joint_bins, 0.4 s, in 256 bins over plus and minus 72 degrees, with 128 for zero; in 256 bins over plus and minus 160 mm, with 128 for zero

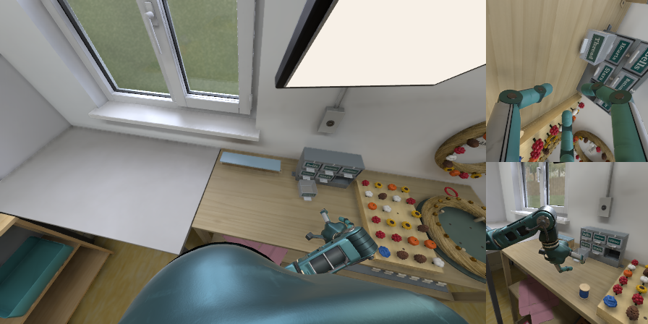R joints 86 13 103 12 -109 -35, 214 -450 80, 58 -53 -61, 39 -48 79, 54, tips 0 -35 152, 30 17 152, -31 18 153. Torso joints 683. Base. Camera 101 -25 772, 59 -21 -78, -33 -94 0

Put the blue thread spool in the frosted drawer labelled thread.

124 142 120 92 126 72 93 128 128 128 128 128 128 128 128 128 128 128 128 128
